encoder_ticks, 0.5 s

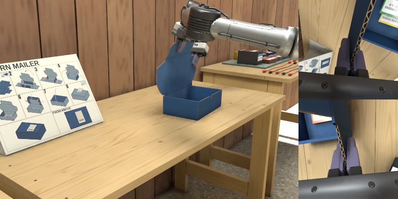R joints 87 34 -84 77 111 -70 -49, 632 -121 187, 2 56 -83, 100 -3 1, 2. L joints 101 22 -89 87 79 -86 -26, 620 61 278, 39 -1 -92, -92 2 -39, 2. Torso joints 251. Camera -43 1379 451, 51 -82 -26, -85 -52 0
3035,2431,1091,2923,3314,1254,1487,2,3199,2297,1038,3040,2949,1072,1753,2,251

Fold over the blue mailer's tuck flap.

3036,2430,1092,2921,3317,1250,1488,0,3179,2366,927,3326,2438,1141,2077,0,250
